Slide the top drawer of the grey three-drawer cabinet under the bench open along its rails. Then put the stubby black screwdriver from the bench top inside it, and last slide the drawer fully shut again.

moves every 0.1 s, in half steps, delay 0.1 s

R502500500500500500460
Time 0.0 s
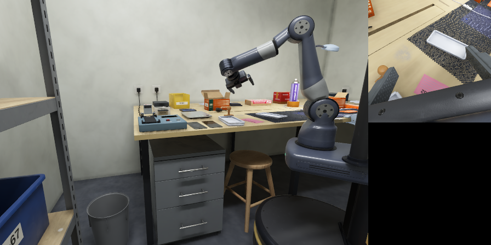C513 R588511535558547566581457460110e627446471

R499500496500498500460
R493498488500494500460
R484496473500484498460
R476498457499476496460
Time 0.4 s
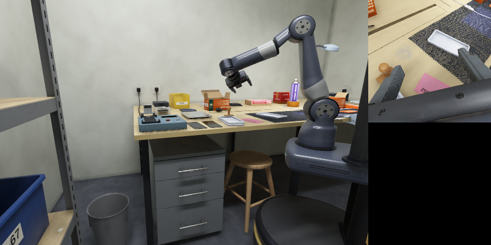C513 R587511533556547568582457462083e627446470

R467498442500470494461
R463496435500466494500
R462496431500462494500
R460498428499462496500
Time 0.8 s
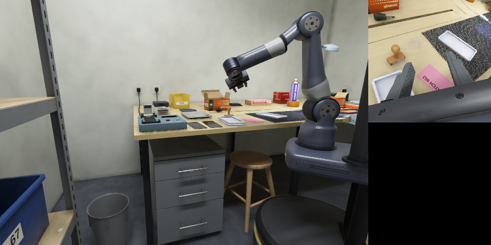C513 R579511519540545580587453483047e631445464

R459500426499462496500
R457500423500462494500
R459504426500464492500
R457508423500462492500
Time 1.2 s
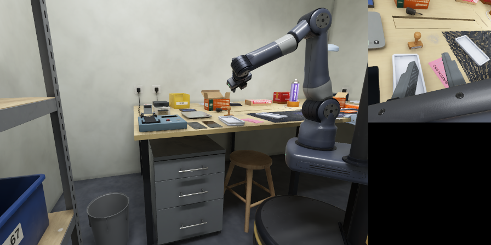C513 R570511502517543589586449508040e634443459

R455512423500462492500
R453518424500464492500
R449532425500464490500
R447542431500464485500
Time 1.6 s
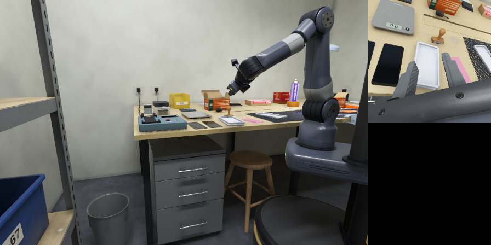C513 R560514485495542591576443530040e633444454

R444556434500464484500
R443566438502466482500
R444574445502468482500
R443580449500470482500
